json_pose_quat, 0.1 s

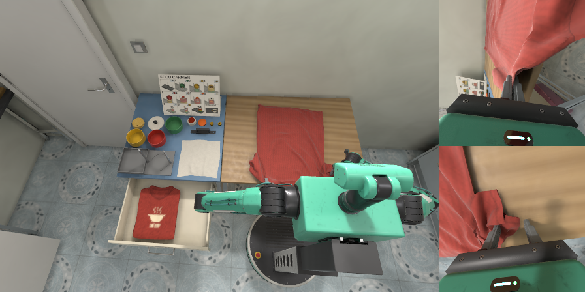R 381 -231 203, -1 1 -100, 0 -100 -1, 52. L 315 206 213, 90 1 -43, -43 0 -90, 3. Base. Camera -167 405 1625, 45 7 -89, 6 -100 -5
{"right": {"position": [0.381, -0.231, 0.203], "rotation": [0.003, -1.000, 0.002, 0.004], "gripper": 0.052}, "left": {"position": [0.315, 0.206, 0.213], "rotation": [0.379, -0.599, 0.597, -0.375], "gripper": 0.003}, "base": [0.000, 0.000, 0.000]}

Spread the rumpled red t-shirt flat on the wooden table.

{"right": {"position": [0.381, -0.231, 0.195], "rotation": [0.003, -1.000, 0.001, 0.002]}, "left": {"rotation": [0.380, -0.599, 0.597, -0.374], "gripper": 0.000}}
